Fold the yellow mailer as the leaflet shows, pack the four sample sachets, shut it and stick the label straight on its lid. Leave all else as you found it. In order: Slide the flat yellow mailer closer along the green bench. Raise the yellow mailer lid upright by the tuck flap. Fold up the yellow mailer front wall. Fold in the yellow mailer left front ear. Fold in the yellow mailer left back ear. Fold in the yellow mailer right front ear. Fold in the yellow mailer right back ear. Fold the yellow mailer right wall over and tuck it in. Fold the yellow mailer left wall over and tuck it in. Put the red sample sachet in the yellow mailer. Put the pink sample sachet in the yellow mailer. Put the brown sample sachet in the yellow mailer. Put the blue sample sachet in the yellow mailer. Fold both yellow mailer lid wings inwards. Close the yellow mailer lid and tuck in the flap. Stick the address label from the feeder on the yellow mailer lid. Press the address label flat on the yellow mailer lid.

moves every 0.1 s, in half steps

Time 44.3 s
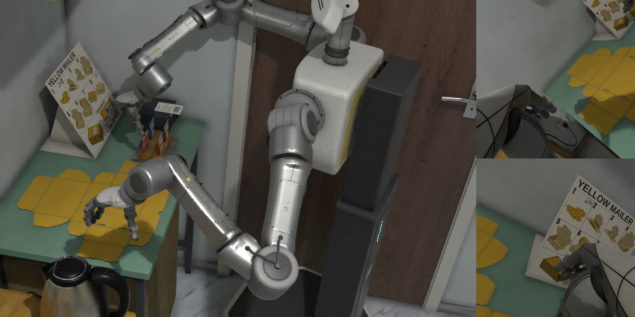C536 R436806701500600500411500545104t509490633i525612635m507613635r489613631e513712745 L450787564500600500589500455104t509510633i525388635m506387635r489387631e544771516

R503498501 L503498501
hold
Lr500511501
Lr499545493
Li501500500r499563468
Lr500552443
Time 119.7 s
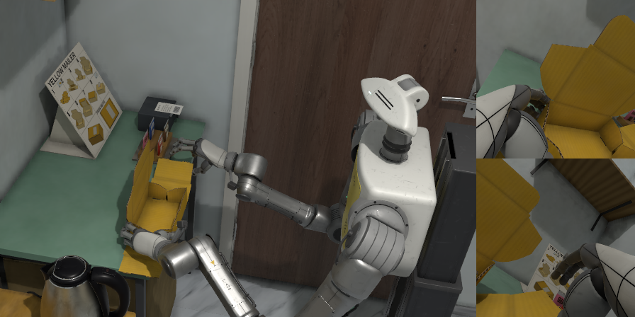C536 R483816677425561525442421520069t512507634i525593635m506593635r489543572e611845649 L469828608511545589599498488104t509511631i527379628m508378630r489380628e556836512

R486434458495510487500e438484557 Lt500465502i498515504r500506502
R484446447492510482500t500503500e423480543 Lt500465502
R481456437492510477500t501504500e411478529 Lt500465502
R481470433492508477500e412478510 Lt500465502
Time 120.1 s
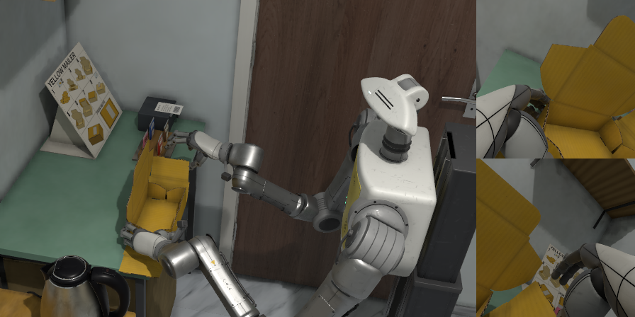C536 R481806669433569527437427527069t512508634i525593635m506593635r489543572e597841657 L468828608511545589599497489104t509511631i527379628m508378630r489380628e556836512

R481484433490506478500e418476509 Lt499465502
R484502434490504478500e431480495 Lt500465502i498515504
R485516440490502478500e444484490 L506514511498502501500t500465502r500504501
R491522459488496475500t501504500e457486496 Lt500465502r500502501
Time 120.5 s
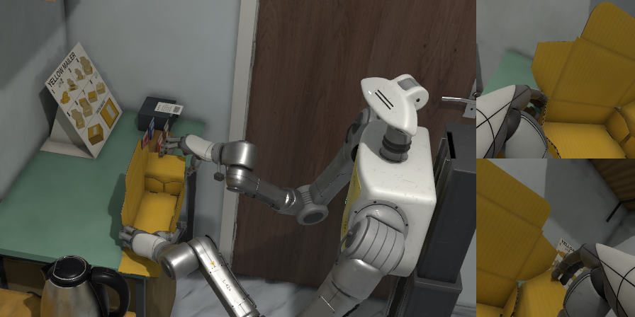C536 R478804657445579526428439532071t511506634i525594635m506593635r489543572e584837659 L468828607510544589599497490104t509510631i525375626m509375629r489382628e556836512

R497524479486488471500t500507500i500497500m501497500r500500499e464484506 Lt500466502
R504522498484484468500t501514500i499494500m501493499r500500497e468484513 Lt500466502r500503501
R506522503484484463500t501522499i498489500m501490499e467482514 Lt500466502r500503501
R507516508489480467500t501519499m500493499r500500497 Lt500467502i497516505r501505501
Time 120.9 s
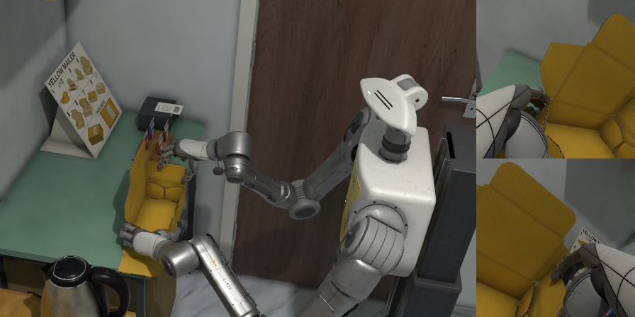C536 R479810654463592513413461529056t513516634i526588635m506588634r489543569e579834662 L468828608510546588599497490104t509509631i527376626m509375629r488381628e556836513

R507510505493474474500t500510499i499497500m500497500r500500497e484478541 Lt500467502
R506506503495466482500t499499500i500502500m500501500r500500497e496480555 Lt500467502i497515505
R506504499498462488500t498494500i500504500m501502500r500500497 Lt500467502r501504501
R505502497499460489500t498491501i500504501m502503501r500501497 Lt500467502
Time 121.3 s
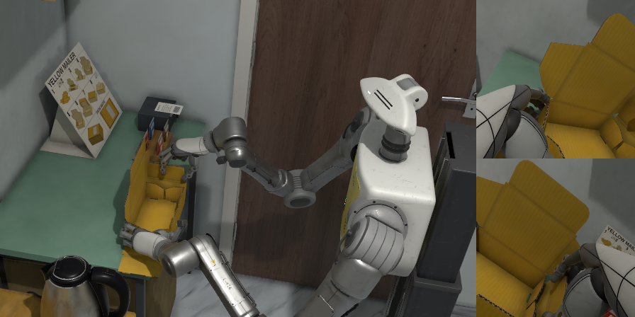C536 R481812654474596504404474511046t514525633i525587635m502588634r489544565e577831670 L468828608510546588599498490104t509509631i527376626m509375629r488381627e556836513

R505502497500458488500t498489500i500503500 Lt500467502
R508502498500454488500t497487501i500503500m507501502 Lt500467502r501503501
R507502496499452487500t498492501i501497500m508496502r500500502 Lt500467502i497515505
R503502496499454489500t499496500i500499500m502497500r500499506 Lt500467502
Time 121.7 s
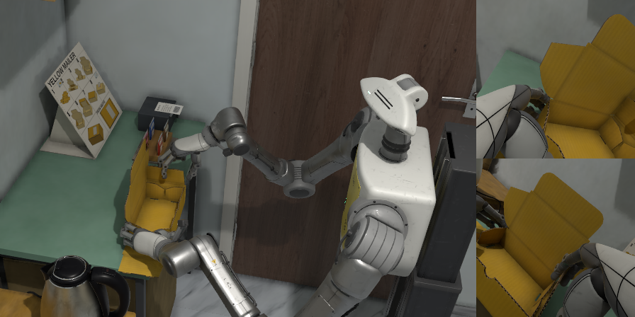C536 R482813654480598498403480485059t513515634i526590635m504591635r489544564e577827679 L468828608510546588599498490104t509509631i527376627m509375629r488381627e556836513

R501506493500456491500t499495500i499502500m502501501r500499506 Lt500467502
R500506491501464493500t499493500i498504500m503504501r500499505 Lt500466502
R501506490m505505501r500500503 Lt500467502
R501498497500502500500t500498500m507506501 L501500497500500500500t500467502
